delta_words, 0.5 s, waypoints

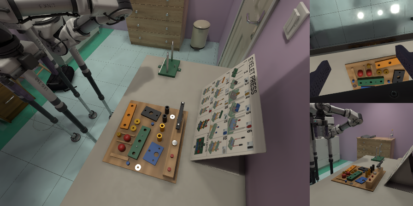R -392 330 334, 0 100 0, 26 0 97, 110. Base. Camera 639, -4 81 59, 100 5 0

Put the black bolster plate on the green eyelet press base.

R right 54 down 39 away 9 ccw 26 tipleft 4 B500500500
